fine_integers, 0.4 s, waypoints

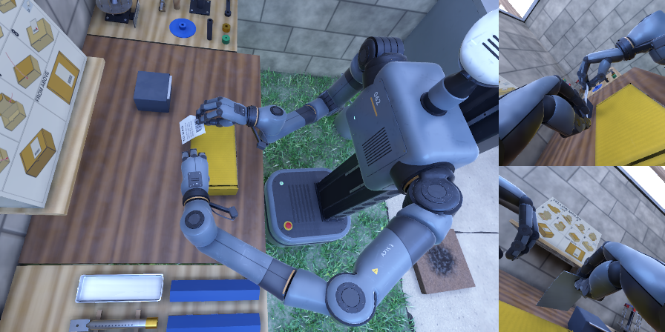R 585 -116 924, 86 -5 -52, 51 -10 85, 0, tips 17 44 122, 24 52 125, 6 55 124, -13 46 119. L 601 16 907, 4 -57 -82, -5 82 -57, 4, tips 17 -36 123, 24 -57 124, 6 -57 124, -13 -57 121. Base. Camera 601 321 1636, -19 -36 -91, -98 10 16
58503,-11583,92425,16976,14927,9111,0,1656,4372,12186,2393,5214,12465,560,5523,12435,-1256,4642,11862,60053,1587,90655,-862,29728,-9359,426,1696,-3629,12339,2439,-5695,12432,560,-5713,12434,-1346,-5702,12128,0,0,0

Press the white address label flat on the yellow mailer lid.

55529,-4924,92231,16372,14372,9951,0,2254,6973,10789,2194,3228,11474,560,4546,11996,-1270,4622,11852,60084,1571,90650,-867,29726,-9353,424,1729,-3653,12349,2439,-5720,12411,560,-5768,12488,-1334,-5695,12129,0,0,-2
